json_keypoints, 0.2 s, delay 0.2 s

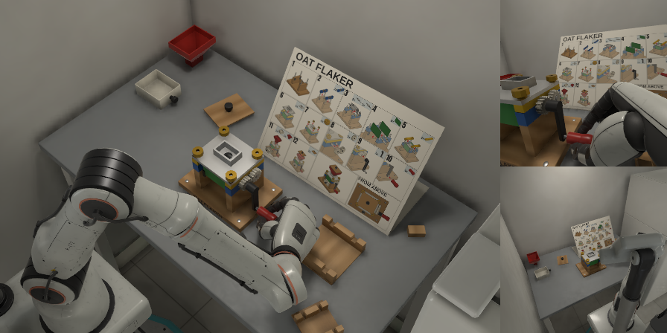R 506 -191 894, 19 68 -71, 97 0 26, 5, tips 22 48 176, 23 84 178, 10 64 89, -15 61 79, -31 60 72. Base. Camera -110 -724 2101, 45 43 -78, 67 -74 -2
{"arm": {"points": [483.2, -272.4, 978.9, 494.4, -190.8, 890.8, 518.1, -190.9, 897.1], "thumb": [22.0, 48.4, 176.2], "index": [22.6, 84.4, 177.7], "middle": [9.5, 64.1, 89.3], "ring": [-14.7, 61.0, 79.2], "little": [-31.5, 59.7, 72.0]}, "base": [0.0, 0.0, 0.000]}

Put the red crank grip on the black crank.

{"arm": {"points": [483.3, -261.6, 979.3, 496.7, -179.9, 891.9, 516.0, -179.9, 897.0], "thumb": [24.4, 66.5, 170.9], "index": [24.8, 67.5, 171.9], "ring": [-15.1, 61.5, 79.0], "little": [-30.5, 59.0, 72.2]}, "base": [0.0, -0.1, 0.000]}
